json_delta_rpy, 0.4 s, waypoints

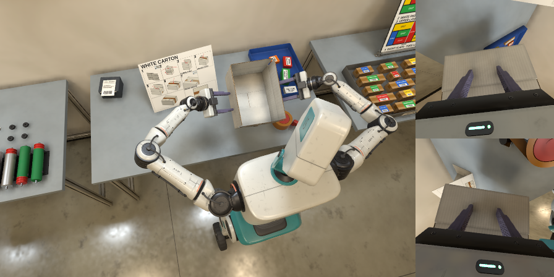R 511 -214 249, 30 79 -53, -91 7 -41, 70. L 529 26 246, 18 -83 -53, 91 -7 41, 71. Base. Camera -86 336 1264, 40 -13 -91, -29 -96 1

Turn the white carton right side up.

{"right": {"position": {"x": 3.8, "y": 5.9, "z": -60.3}, "rotation": {"roll": -7.4, "pitch": 17.7, "yaw": -3.1}, "grip": 0.54}, "left": {"position": {"x": 3.8, "y": -4.9, "z": -59.0}, "rotation": {"roll": 10.2, "pitch": 16.1, "yaw": 4.0}}, "base": {"forward": -0.2, "left": 0.0, "turn_left": 0.0}}
